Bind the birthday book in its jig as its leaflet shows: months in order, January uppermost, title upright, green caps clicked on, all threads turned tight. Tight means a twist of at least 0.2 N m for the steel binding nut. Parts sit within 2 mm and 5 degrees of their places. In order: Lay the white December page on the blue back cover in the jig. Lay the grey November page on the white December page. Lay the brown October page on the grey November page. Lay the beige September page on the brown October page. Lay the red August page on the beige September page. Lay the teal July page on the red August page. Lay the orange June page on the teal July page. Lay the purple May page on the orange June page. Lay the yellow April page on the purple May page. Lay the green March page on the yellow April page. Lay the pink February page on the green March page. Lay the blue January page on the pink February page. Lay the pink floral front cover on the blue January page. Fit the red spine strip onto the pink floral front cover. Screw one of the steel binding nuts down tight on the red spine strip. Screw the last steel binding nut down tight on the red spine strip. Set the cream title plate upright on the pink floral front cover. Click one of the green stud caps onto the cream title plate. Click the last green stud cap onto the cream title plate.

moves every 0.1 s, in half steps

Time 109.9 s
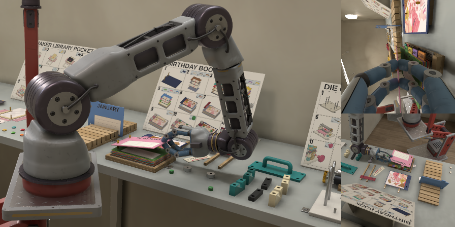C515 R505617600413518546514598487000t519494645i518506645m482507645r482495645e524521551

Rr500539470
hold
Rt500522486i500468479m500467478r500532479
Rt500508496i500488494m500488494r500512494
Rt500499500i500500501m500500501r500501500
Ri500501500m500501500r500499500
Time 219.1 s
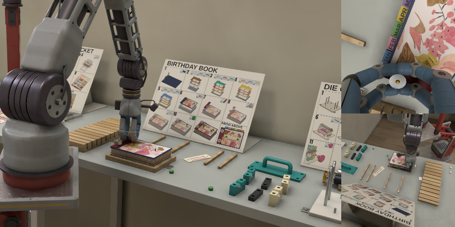C515 R473625617500600500491500400000t518494630i518504630m482505630r482495629e452482573

R500500500500440500500t500493501i500508501m500507501r500492501
R500500500500402500500t500493501i500509501m500508501r500492501
R500500500499382498500
R500500500499378498500
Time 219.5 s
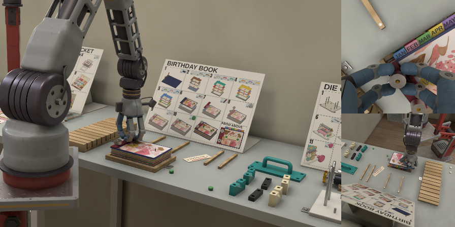C515 R473625617500600500549500413009t518487631i518512630m482512630r482488630e452482573

R500500500500378500500
R500500500500378500500
R500500500500378500500
R500500500500380500500
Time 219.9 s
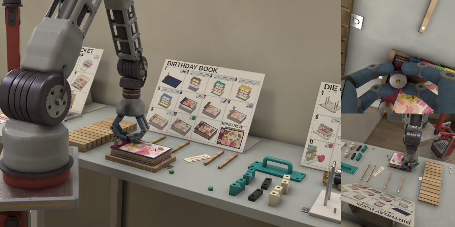C515 R473625617500600500599500484011t518487631i518513631m482513631r482487630e452482573

R500500500500380500500
R500500500499378498500
R500500500499378498500
R500500500500378500500
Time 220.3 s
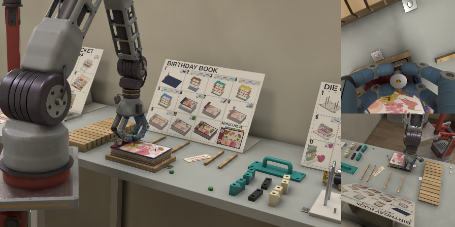C515 R473625617500600500567500574011t518487631i518513631m482513631r482487630e452482573

R500500500500378500500
R500500500500378500500
R500500500500378500500
R500500500500380500500
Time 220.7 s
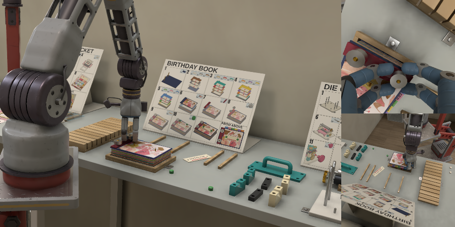C515 R473625617500600500484500599011t518487631i518513631m482513631r482487630e452482573

R500500500500380500500
R500500500500378500500
R500500500499378498500
R500500500499378498500
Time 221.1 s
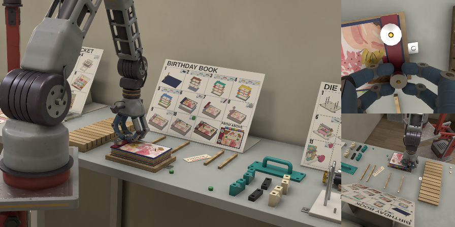C515 R473625617500600500413500550011t518487631i518513631m482513631r482487630e452482573

R500500500500378500500
R500500500500386500500
R500500500500428500500
R498500501500472500500
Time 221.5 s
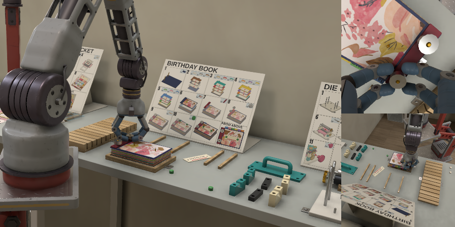C515 R473625617500600500401500487011t518487631i518513631m482513631r482487630e452482573

R501500502
hold
R500500500500494500500t500503500i500498500m500498500r500501500
R500500500500452500500t500506500i500495500m500495500r500505500
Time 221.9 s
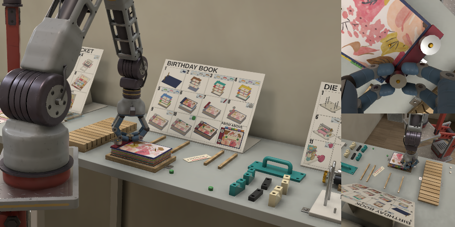C515 R473625617500600500402500481009t518488631i518512631m482513631r482487630e452482573

R500500500500408500500m500495500
R500500500502388499500t500505500i500495500m500495500r500505500
R500500500502404499500t500504500i500495500m500495500r500505500
R500500500500484500500t500499500i500495500m500495500r500505500
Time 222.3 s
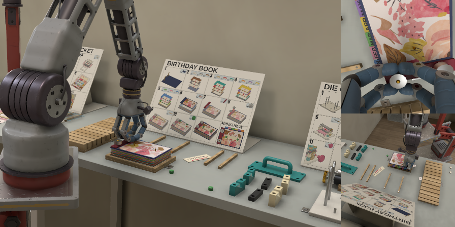C515 R473625617500600500436500424000t518494631i518507631m482507631r482493631e452482573

R500500500500570500500t500506495i500489493m500489493r500510494
R500500500500614500500t500513490i500480485m500480485r500520486
R500500500500622500500t500519486i500475478m500473477r500525478
R500498500498622501500t500519486i500475478m500474477r500525478
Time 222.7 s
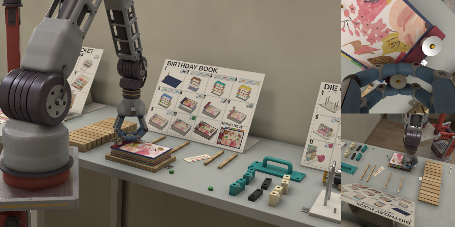C515 R473625617500600500400500493000t518495630i518504629m482505630r482495629e452482573

R500498500500622500500m500474478r500525479
R500498500500622500500
R500498500501622502500
R500498500501622502500m500474478
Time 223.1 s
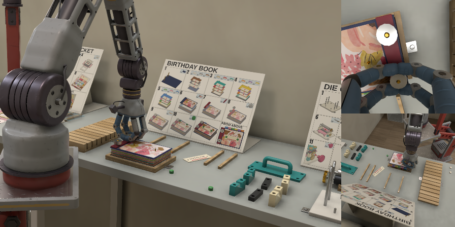C515 R473625617500600500432500573000t518495629i518505629m482505630r482495629e452482573

R500498500500622500500
R500498500500622500500
R500498500500624500500
R500498500501624502500
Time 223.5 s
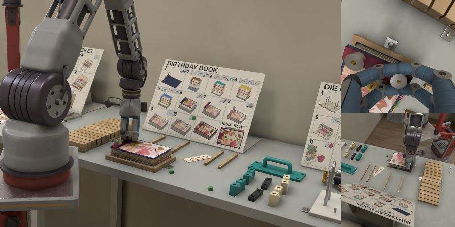C515 R473625617500600500515500599000t518495629i518505629m482505630r482495629e452482573

R500500500501622502500
R500498500500622500500
R500498500500622500500
R500498500500622500500
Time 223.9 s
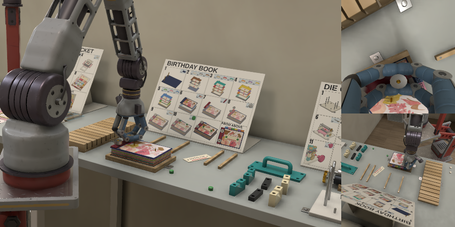C515 R473625617500600500586500550000t518495629i518505629m482505630r482495629e452482573

R500498500501622502500
R500500500501622502500
R500500500500622500500
R500498500500622500500
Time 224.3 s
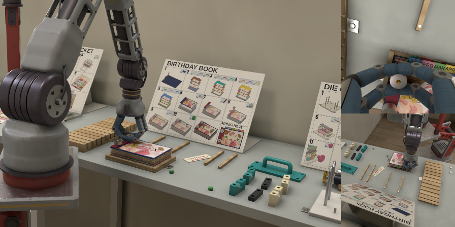C515 R473625617500600500597500475000t518495629i518505629m482505630r482495629e452482573

R500498500500622500500
R500498500500624500500
R500500500500624500500
R499500498501622502500
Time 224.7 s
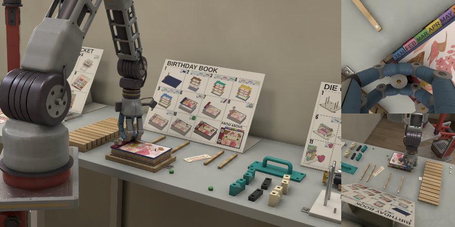C515 R473625617500600500540500409000t518495629i518505629m482505630r482495629e452482573

R501500497501614502500
R500500500500572500500
R500500500500528500500t501516487i500476480m500475479r500524480
Rt501514490i500480484m500479484r500520484
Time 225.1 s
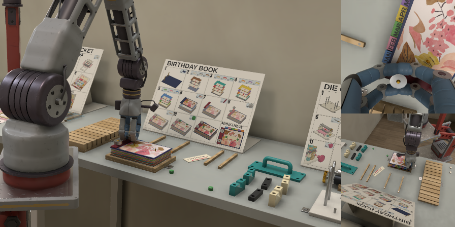C515 R473625617500600500487500401000t518496630i518504630m482505630r482496630e453482573

Rt500515489i500477482m500476482r500522482
R500500500500498500500t500516488i500476481m500476480r500523481
R500500500500492500500t500508493i500485488m500484488r500514488
R500500500500478500500t500494499i500503497m500503497r500496497
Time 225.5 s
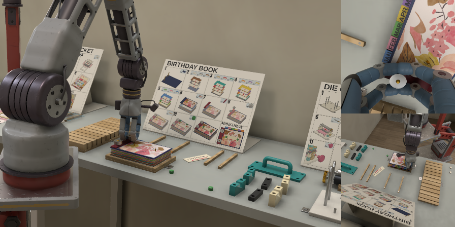C515 R473625617500600500491500400000t519495630i518505630m482505630r482495630e453482573

R500498500499440498500t500483501i500517500m500517500r500483500
R500496500499402498500t500482502i500519501m500518501r500482501
R500494500500384500500t500487503
R500494500500380500500t500495501r500493501
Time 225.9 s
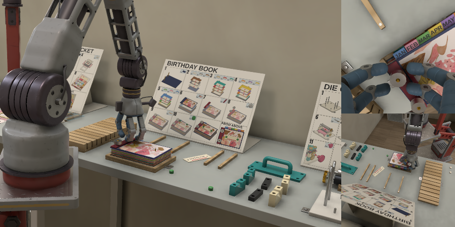C515 R473624617500600500548500413027t518478631i518521630m482521630r482479630e452481573

R500494500500380500500
R500496500500380500500t500500499
R501498502500380500500t500500499
R500500500500378500500
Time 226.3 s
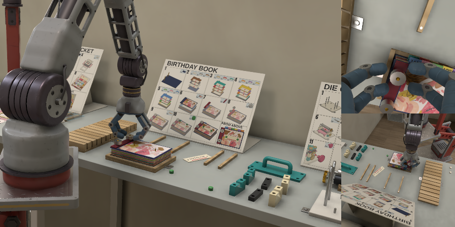C515 R473623617500600500598500482031t518476631i518524630m482523630r482477630e452481572

R500500500500378500500
R500500500500380500500
R500500500500380500500
R500500500500380500500
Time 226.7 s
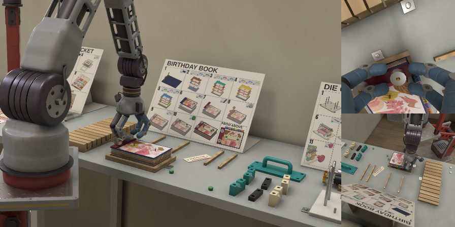C515 R473623617500600500569500573031t518476631i518524630m482523630r482477630e452481572

R500500500500380500500
R500500500500380500500
R500500500500380500500
R500500500502380499500
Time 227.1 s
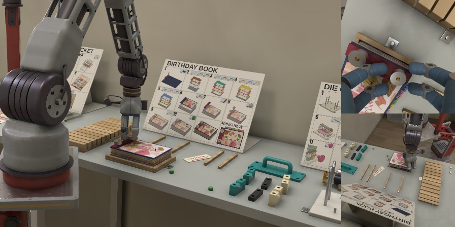C515 R473623617500600500488500599031t518476631i518524630m482523630r482477630e452481572

R500500500502378499500
R500500500499378498500
R500500500499380498500
R500500500500380500500
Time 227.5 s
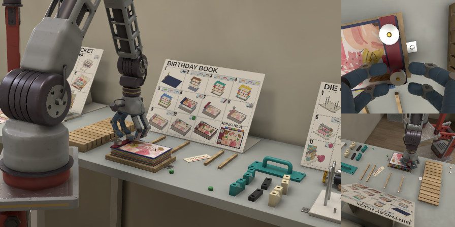C515 R473623617500600500415500553031t518476631i518524630m482523630r482477630e452481572

R500500500500380500500
R499500503499380498500
R496502508499380498500
R490502514500380500500
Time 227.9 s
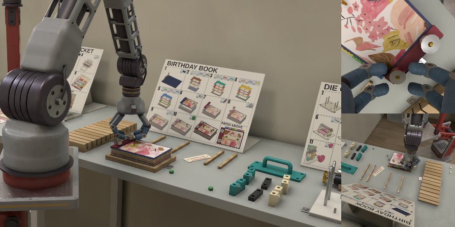C515 R473623618500600500405500468031t518476631i518524630m482523630r482477630e452481572

R483504511500378500500
R480506506500386500500
R485506503500428500500
hold
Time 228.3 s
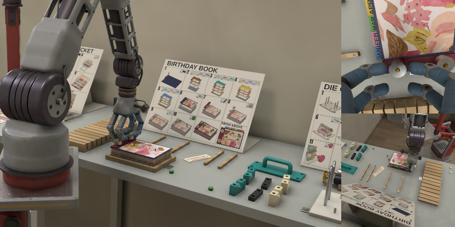C515 R469624620500600500444500417031t518476631i518524630m482523630r482477630e450482574

hold
hold
Rt500504500i500497500m500497500r500503500
Rt500505500i500495500m500495500r500504500
Rt500505500r500504500
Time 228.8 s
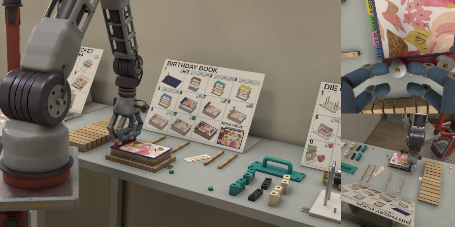C515 R469624620500600500444500417025t518480631i518521630m482520630r482480630e450482574

Rt500503500i500495500m500495500r500504500
Rt500498499i500495500m500495500r500504500
R500500500i500501500m500495500r500504500
Rt500498500i500501500m500495500r500504501
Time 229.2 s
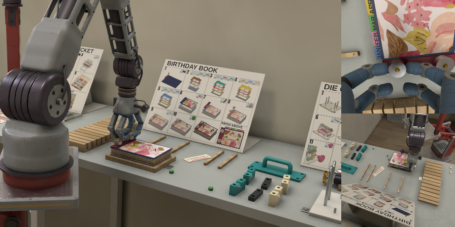C515 R469624620500600500444500417024t518479630i518519631m482515630r482484630e450482574

Rm500495500r500504500
Rm500495500r500505500
Rm500495500r500505500
Rm500495500r500505500
